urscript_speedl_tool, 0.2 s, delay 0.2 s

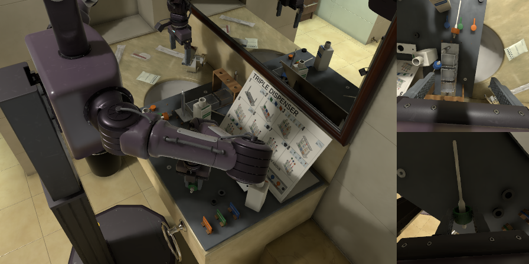R -7 1021 686, 0 100 -1, 97 0 -25, 34. L -65 783 1155, 0 100 0, -51 0 86, 110. Base. Camera 1080, 1 73 68, 100 -1 0

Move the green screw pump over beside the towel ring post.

speedl(in_tool([-0.103, -0.037, 0.038, -0.02, -0.03, -1.33]), a=5) # right
rq_move(254) # right
speedl(in_tool([0.001, -0.002, -0.001, 0.00, 0.00, 0.00]), a=5) # left
rq_move(0) # left
set_base([0.000, 0.000, 0.00])
